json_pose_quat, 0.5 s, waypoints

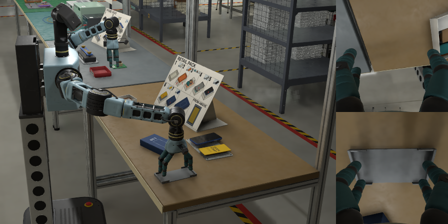R 458 -598 34, 0 0 -100, -98 -22 0, 100, tips 19 -58 131, 19 58 131, -19 58 131, -19 -58 131. L 330 385 198, 0 0 -100, 0 -100 0, 112, tips 19 66 131, 19 -66 131, -19 -66 131, -19 66 131. Base. Camera 41 -2232 962, 21 90 -38, 97 -22 1
{"right": {"position": [0.458, -0.598, 0.034], "rotation": [0.001, 0.780, -0.626, 0.000], "gripper": 0.100, "thumb": [0.019, -0.058, 0.131], "index": [0.019, 0.058, 0.131], "middle": [-0.019, 0.058, 0.131], "ring": [-0.019, -0.058, 0.131]}, "left": {"position": [0.330, 0.385, 0.198], "rotation": [0.000, 1.000, 0.000, -0.001], "gripper": 0.112, "thumb": [0.019, 0.066, 0.131], "index": [0.019, -0.066, 0.131], "middle": [-0.019, -0.066, 0.131], "ring": [-0.019, 0.066, 0.131]}, "base": [0.000, 0.000, 0.000]}

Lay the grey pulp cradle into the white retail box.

{"right": {"position": [0.458, -0.599, 0.019]}, "base": [0.000, 0.000, -0.001]}
